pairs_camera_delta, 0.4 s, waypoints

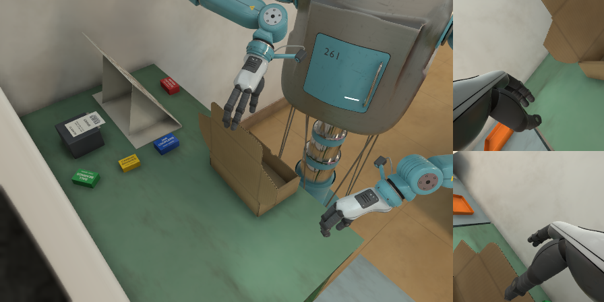R 38 -83 771, -16 82 55, -49 41 -77, 96, tips 15 -9 124, 21 102 125, 4 102 125. L 256 183 781, -26 71 65, 90 -5 42, 28, tips 15 -26 124, 21 -68 125, 4 -69 125. Base. Camera 849, 2 -67 -74

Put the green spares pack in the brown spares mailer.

R: position x=+1 y=+0 z=+0 rotation rx=-0.4 ry=-0.3 rz=+0.3 thumb thumb_x=+0 thumb_y=+0 thumb_z=+0 index index_x=+0 index_y=+0 index_z=-1 | L: position x=+2 y=+0 z=-1 grip=+1 thumb thumb_x=+0 thumb_y=+0 thumb_z=+0 index index_x=+0 index_y=+0 index_z=+0 middle middle_x=+0 middle_y=-1 middle_z=-1 | base forward=+61 left=-32 turn_left=+10.3
